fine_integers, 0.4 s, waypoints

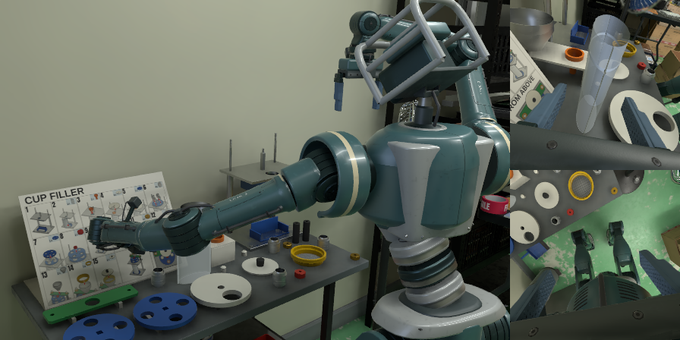R 288 -12 514, 0 0 -100, 0 -100 0, 110. L 438 460 139, 26 -90 -36, -96 -28 -1, 72. Base. Camera -805 786 705, 87 -40 -27, -41 -91 3
28810,-1188,51398,-31411,-5,3,11000,43842,45963,13890,17169,-12916,11833,7200,0,0,0

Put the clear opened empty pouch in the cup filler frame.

28795,-1201,51402,-31413,-4,4,11000,43813,45921,13309,17182,-12934,11821,7200,55,-6,-3
